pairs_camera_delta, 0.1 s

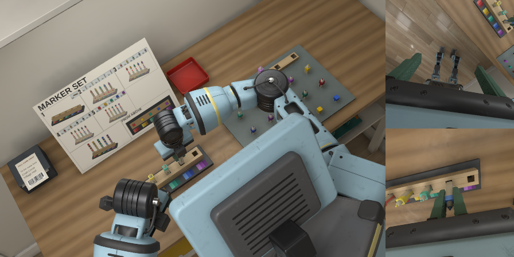R -44 86 1524, 13 45 89, 82 -55 16, 14. L -83 228 1096, 13 45 88, 44 -82 36, 110. Base. Camera 1481, -13 -46 -88

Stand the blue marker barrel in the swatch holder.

R: position x=+0 y=+3 z=+5 grip=-14 | L: position x=+0 y=+0 z=+0
